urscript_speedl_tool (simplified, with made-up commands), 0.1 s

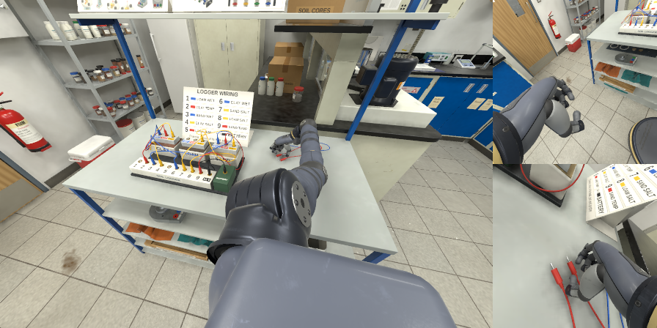R 182 571 705, 0 100 0, -88 0 47, 15, tips 17 26 106, 17 68 108, 7 44 74, -10 41 66, -22 40 59. L -507 329 -266, 24 94 25, 72 1 -70, 14, tips 17 -27 107, 17 -68 108, 6 -43 74, -10 -41 66, -21 -39 60. Base. Head -76 42. Camera 573, 0 67 74, 100 0 0

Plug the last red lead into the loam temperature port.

right: speedl(in_tool([0.000, -0.001, 0.025, 0.00, 0.00, 0.00]), a=5)
right: rq_move(214)
right: set_thumb([0.000, 0.000, 0.000])
right: set_index([0.000, 0.000, 0.000])
right: set_middle([0.000, 0.000, 0.000])
right: set_ring([0.000, 0.000, 0.000])
right: set_little([0.000, 0.000, 0.000])
left: speedl(in_tool([0.000, 0.000, 0.000, 0.00, 0.00, 0.00]), a=5)
left: rq_move(218)
left: set_thumb([0.000, 0.000, 0.000])
left: set_index([0.000, 0.000, 0.000])
left: set_middle([0.000, 0.000, 0.000])
left: set_ring([0.000, 0.000, 0.000])
left: set_little([0.000, 0.000, 0.000])
set_base([0.000, 0.000, 0.00])
set_head([0.00, 0.00])
